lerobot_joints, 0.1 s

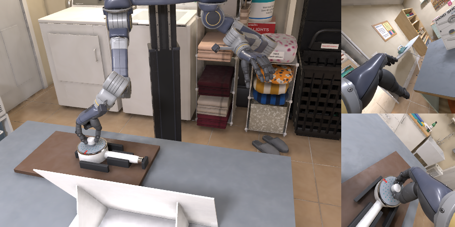R joints 6 43 -6 70 -36 -114 83, 538 -343 101, 1 0 -100, -17 -99 0, 20, tips 15 28 124, 24 62 126, 6 64 125, -10 43 56, -22 42 51. L joints 80 59 -91 131 5 -67 59, 499 271 250, 57 10 -82, -81 -14 -57, 96, tips 15 12 123, 21 -106 124, 4 -106 125, -13 -107 122, -28 -104 102. Torso joints 604. Base. Camera 1490 -160 726, -86 10 -50, 13 99 -4
{"right_j1.pos": 5.6, "right_j2.pos": 43.3, "right_j3.pos": -5.7, "right_j4.pos": 70.3, "right_j5.pos": -36.3, "right_j6.pos": -113.8, "right_j7.pos": 83.3, "right_grip.pos": 20, "right_thumb_x.pos": 14.8, "right_thumb_y.pos": 28.5, "right_thumb_z.pos": 124.2, "right_index_x.pos": 24.4, "right_index_y.pos": 62.4, "right_index_z.pos": 125.7, "right_middle_x.pos": 6.2, "right_middle_y.pos": 63.7, "right_middle_z.pos": 124.8, "right_ring_x.pos": -10.0, "right_ring_y.pos": 43.1, "right_ring_z.pos": 55.8, "right_little_x.pos": -21.8, "right_little_y.pos": 41.7, "right_little_z.pos": 51.2, "left_j1.pos": 79.5, "left_j2.pos": 58.8, "left_j3.pos": -90.9, "left_j4.pos": 130.6, "left_j5.pos": 4.7, "left_j6.pos": -67.1, "left_j7.pos": 59.5, "left_grip.pos": 100, "left_thumb_x.pos": 15.0, "left_thumb_y.pos": 12.0, "left_thumb_z.pos": 123.1, "left_index_x.pos": 21.1, "left_index_y.pos": -105.7, "left_index_z.pos": 124.2, "left_middle_x.pos": 4.0, "left_middle_y.pos": -106.2, "left_middle_z.pos": 125.3, "left_ring_x.pos": -12.5, "left_ring_y.pos": -106.9, "left_ring_z.pos": 121.5, "left_little_x.pos": -28.1, "left_little_y.pos": -104.4, "left_little_z.pos": 102.2, "t1.pos": 603.5, "forward.pos": 0.0, "left.pos": 0.0, "turn_left.pos": 0.0}

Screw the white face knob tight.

{"right_j1.pos": 0.0, "right_j2.pos": 47.3, "right_j3.pos": 4.4, "right_j4.pos": 63.4, "right_j5.pos": -43.6, "right_j6.pos": -115.6, "right_j7.pos": 89.5, "right_grip.pos": 5, "right_thumb_x.pos": 18.0, "right_thumb_y.pos": 45.6, "right_thumb_z.pos": 119.1, "right_index_x.pos": 22.5, "right_index_y.pos": 53.2, "right_index_z.pos": 122.7, "right_middle_x.pos": 5.7, "right_middle_y.pos": 56.7, "right_middle_z.pos": 122.0, "right_ring_x.pos": -10.3, "right_ring_y.pos": 42.6, "right_ring_z.pos": 55.9, "right_little_x.pos": -21.3, "right_little_y.pos": 41.3, "right_little_z.pos": 51.6, "left_j1.pos": 79.5, "left_j2.pos": 58.9, "left_j3.pos": -90.7, "left_j4.pos": 130.7, "left_j5.pos": 5.0, "left_j6.pos": -67.2, "left_j7.pos": 59.4, "left_grip.pos": 100, "left_thumb_x.pos": 15.0, "left_thumb_y.pos": 11.9, "left_thumb_z.pos": 123.1, "left_index_x.pos": 21.1, "left_index_y.pos": -105.6, "left_index_z.pos": 124.2, "left_middle_x.pos": 4.0, "left_middle_y.pos": -106.2, "left_middle_z.pos": 125.3, "left_ring_x.pos": -12.6, "left_ring_y.pos": -106.9, "left_ring_z.pos": 121.5, "left_little_x.pos": -28.2, "left_little_y.pos": -104.4, "left_little_z.pos": 102.2, "t1.pos": 602.8, "forward.pos": 0.1, "left.pos": 0.0, "turn_left.pos": 0.0}
